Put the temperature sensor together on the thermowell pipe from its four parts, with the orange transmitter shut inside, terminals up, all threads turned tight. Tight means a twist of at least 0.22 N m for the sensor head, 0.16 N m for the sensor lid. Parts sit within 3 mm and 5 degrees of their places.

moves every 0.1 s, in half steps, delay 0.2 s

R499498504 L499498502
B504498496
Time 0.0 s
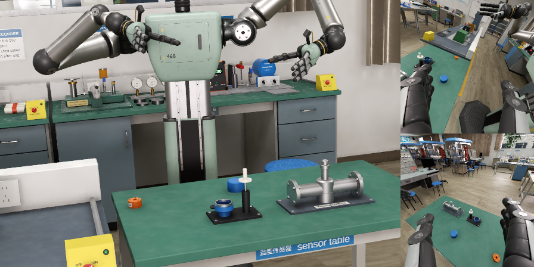C513 R464533730569528433432493427126t500425645i523574647m500574647r477574647e352549789 L571562764413535465456476587126t500576645i523426647m500426647r477426647e608479838

B513491487
B526483475
R488504491 B537475464
B544470456
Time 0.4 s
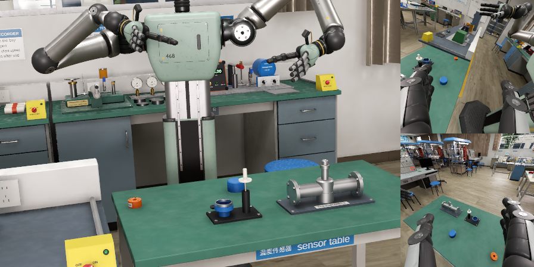C513 R460532728567528431430493429126t500425645i523574647m500574647r477574647e349549789 L568562760412534467458477588126t500576645i523426647m500426647r477426647e606479833

L489500493 B547467453
B546468454
B541471459
B532477467
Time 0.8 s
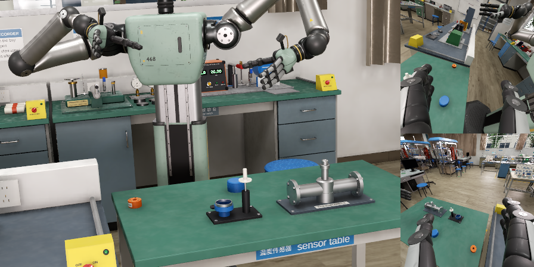C513 R427534710557529423421494439126t500425645i523574647m500574647r477574647e329549789 L538562727409535479470476592126t500576645i523426647m500426647r477426647e589479799

B521486478
B509495490
hold
hold
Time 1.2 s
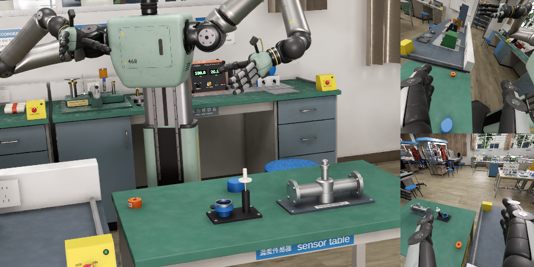C513 R406533704551528419416494446126t500425645i523574647m500574647r477574647e313549789 L518562711407535487478476595126t500576645i523426647m500426647r477426647e573479775

hold
hold
hold
hold
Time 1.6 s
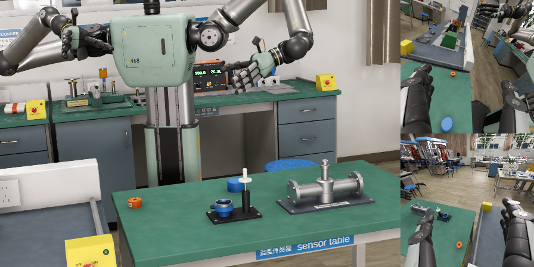C513 R408533705550528418416493446126t500425645i523574647m500574647r477574647e313549790 L521562712407534487478476595126t500576645i523426647m500426647r477426647e573479774

hold
hold
hold
L499498502
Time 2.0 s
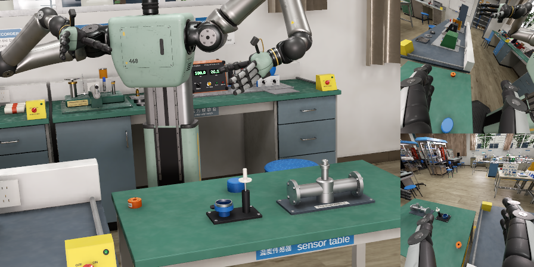C513 R407533704550528418416494446126t500425645i523574647m500574647r477574647e313549789 L520562712407535487478476595126t500576645i523426647m500426647r477426647e573479774

R498492501e501494498 L498490501e501494498
R498478501e501480498 L498478501e501480498
R499462504e501466498 L499464504e501466498
R501452504e501456496 L499452504e499458502
